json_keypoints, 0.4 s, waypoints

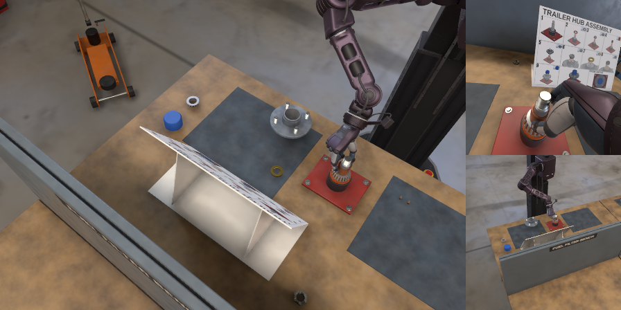R 543 -252 90, 30 35 -89, 76 -65 0, 17, tips 12 19 104, 12 59 105, 5 38 53, -9 36 47, -18 35 42. Base. Camera 1160 -315 974, -50 -22 -84, -40 92 0
{"arm": {"points": [506.7, -293.4, 196.9, 528.6, -239.9, 90.1, 556.5, -264.0, 90.1], "thumb": [12.1, 18.7, 104.1], "index": [12.4, 58.6, 105.1], "middle": [5.2, 37.6, 52.5], "ring": [-8.8, 35.8, 46.6], "little": [-18.3, 35.0, 42.4]}, "base": [0.0, 0.0, 0.000]}

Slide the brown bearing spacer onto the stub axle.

{"arm": {"points": [506.2, -293.6, 196.6, 503.9, -219.3, 89.8, 580.1, -285.0, 89.8], "thumb": [12.3, -26.4, 93.6], "index": [17.1, 107.9, 91.6], "middle": [3.0, 94.3, 94.7], "ring": [-12.1, 83.0, 94.5], "little": [-20.6, 57.3, 83.4]}, "base": [0.0, 0.1, 0.000]}
